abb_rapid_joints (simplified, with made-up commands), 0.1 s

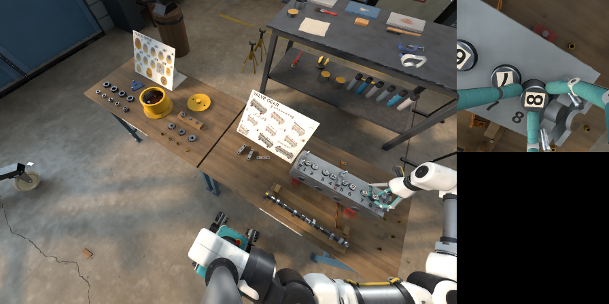R joints 105 67 -97 67 -91 95 -84, 576 -533 157, -1 -6 -100, -10 -99 6, 33, tips 0 -21 198, 21 12 199, -20 12 199. Torso joints 305. Base. Camera 94 18 1010, 39 21 -90, 46 -89 -1
MoveAbsJ [105.1,66.6,-96.6,66.7,-91.4,95.3,-84.4], v10, fine, tool0;
g_MoveTo 33.1;
Set_thumb [0.0,-21.4,197.9];
Set_index [21.5,11.9,199.3];
Set_middle [-19.6,11.8,199.4];
Set_torso [305.5];
Set_base [0.0,0.0,0.0];

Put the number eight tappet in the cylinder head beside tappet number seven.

MoveAbsJ [107.7,65.9,-95.6,65.9,-91.7,98.8,-84.7], v150, fine, tool0;
g_MoveTo 34.9;
Set_thumb [0.0,-23.4,198.8];
Set_index [21.5,12.7,199.4];
Set_middle [-19.4,12.5,199.5];
